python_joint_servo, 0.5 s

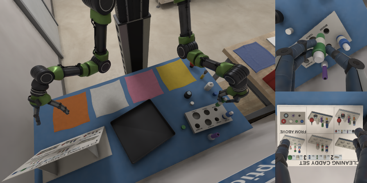R joints 64 12 117 9 -76 -145, 389 -656 1057, 55 0 -83, -8 100 -5, 126, tips 0 -75 146, 12 74 147, -12 74 147. L joints 3 26 92 -23 -86 -146, 648 295 996, -1 -1 -100, 74 67 -2, 17, tips 0 16 145, 12 -17 146, -12 -19 147. Torso joints 675. Base. Camera 765 -294 1738, -44 15 -88, 37 93 -3
right.servo_j([1.117, 0.206, 2.034, 0.153, -1.331, -2.525])
right.gripper.move(0.126)
right.move_thumb(0.000, -0.075, 0.146)
right.move_index(0.012, 0.074, 0.147)
right.move_middle(-0.012, 0.074, 0.147)
left.servo_j([0.058, 0.447, 1.608, -0.409, -1.497, -2.553])
left.gripper.move(0.017)
left.move_thumb(0.000, 0.016, 0.145)
left.move_index(0.012, -0.017, 0.146)
left.move_middle(-0.012, -0.019, 0.147)
torso.move(0.675)
base.move(0.000, 0.000, 0.000)

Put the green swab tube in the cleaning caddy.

right.servo_j([1.119, 0.206, 2.035, 0.154, -1.332, -2.526])
left.servo_j([0.034, 0.600, 1.258, -0.359, -1.274, -2.564])
left.gripper.move(0.002)
left.move_thumb(0.000, 0.007, 0.142)
left.move_index(0.012, -0.012, 0.144)
left.move_middle(-0.012, -0.011, 0.144)
